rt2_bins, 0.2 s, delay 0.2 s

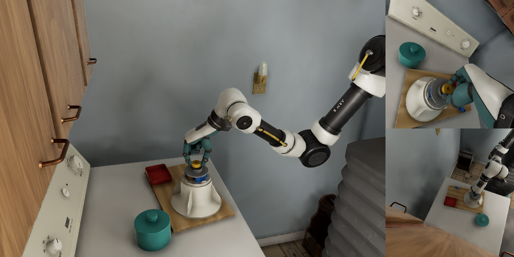R 479 -340 165, 0 -1 -100, 93 -36 0, 12, tips 16 28 124, 15 67 125, 6 44 65, -10 41 58, -21 40 52. Base. Camera 693 428 634, -23 -88 -40, -97 26 0

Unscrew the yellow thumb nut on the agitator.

0 128 128 128 128 128 205 255 128 128 128 128 128 128 128 129 128 128 128 128 128 128 128 128 128 128
